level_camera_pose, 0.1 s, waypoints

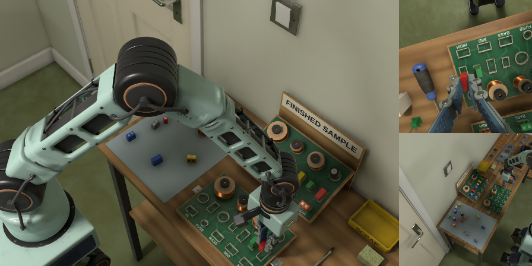R 143 1046 527, -1 100 1, -67 -1 74, 13. Base. Camera 1131, -1 77 63, 100 1 0
R536762382499600501433499574013 B500500500

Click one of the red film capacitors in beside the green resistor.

R536768381500600500434500575000
